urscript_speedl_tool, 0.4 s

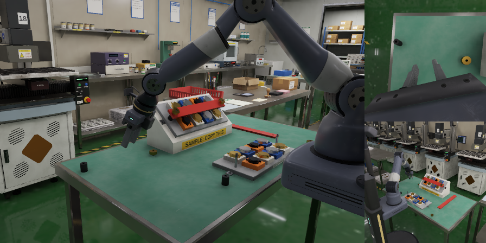R -165 311 869, -39 91 16, 38 0 92, 38. Base. Camera 404, 1 27 96, 100 -3 0

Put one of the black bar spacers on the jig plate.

speedl(in_tool([0.189, -0.165, 0.099, 0.05, 0.20, -0.15]), a=5)
rq_move(168)
set_base([0.000, 0.000, 0.000])
